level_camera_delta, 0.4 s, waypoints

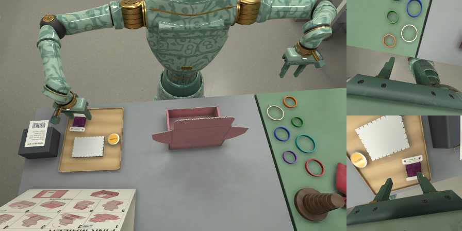R -379 827 405, 1 100 0, -100 1 5, 65. L 497 728 561, 1 99 -13, -100 1 -5, 51. Base. Camera 911, 1 89 45, 100 -2 0

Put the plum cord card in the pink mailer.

R465507504500502501500 L500500500 B500500500
